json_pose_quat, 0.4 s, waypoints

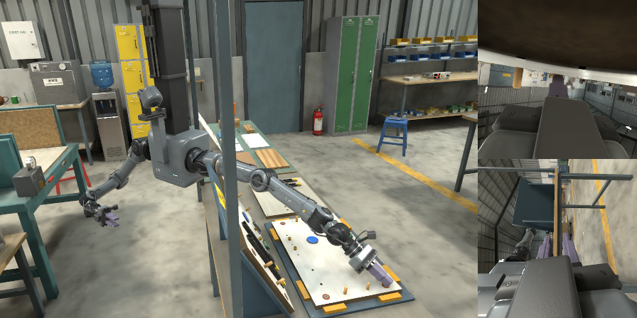R 381 -76 -26, 0 100 0, 20 0 -98, 24. L 139 1117 44, 11 87 -48, -99 12 0, 0. Base. Camera 1062 1236 821, -73 -57 -37, -60 80 -4
{"right": {"position": [0.381, -0.076, -0.026], "rotation": [0.704, -0.703, -0.073, -0.071], "gripper": 0.024}, "left": {"position": [0.139, 1.117, 0.044], "rotation": [0.380, -0.569, 0.646, 0.338], "gripper": 0.000}, "base": [0.000, 0.000, 0.000]}

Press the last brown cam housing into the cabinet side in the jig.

{"right": {"position": [0.380, -0.084, -0.026], "rotation": [0.704, -0.704, -0.070, -0.068]}, "left": {"position": [0.134, 1.102, 0.016], "rotation": [0.367, -0.576, 0.654, 0.326]}}
